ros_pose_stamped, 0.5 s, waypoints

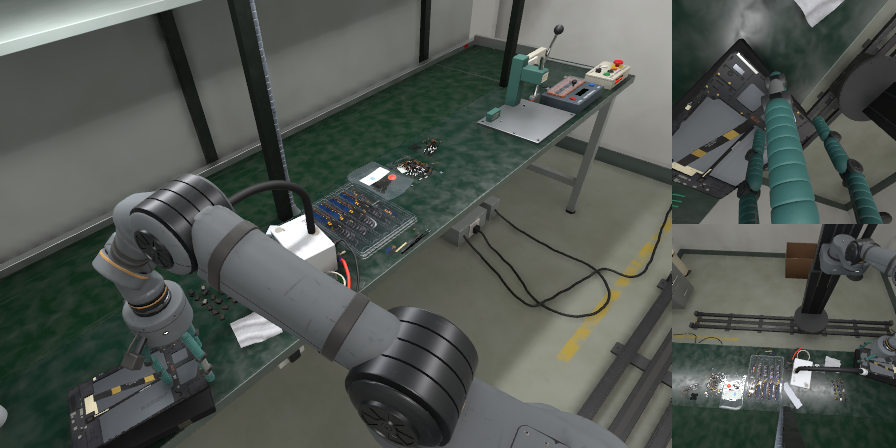R 648 175 89, -1 -1 -100, -19 -98 1, 82. Base. Camera 74 211 820, 61 -46 -65, -66 -75 -9
pose: {position: {x: 0.6484, y: 0.1752, z: 0.0888}, orientation: {x: 0.995, y: -0.097, z: -0.004, w: 0.006}}
gripper: {position: 0.0822}
base: {forward: 0.0000, left: 0.0000, turn_left: 0.000}

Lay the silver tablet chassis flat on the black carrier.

pose: {position: {x: 0.6521, y: 0.1887, z: 0.0556}, orientation: {x: 0.992, y: -0.127, z: 0.000, w: -0.004}}
gripper: {position: 0.0720}
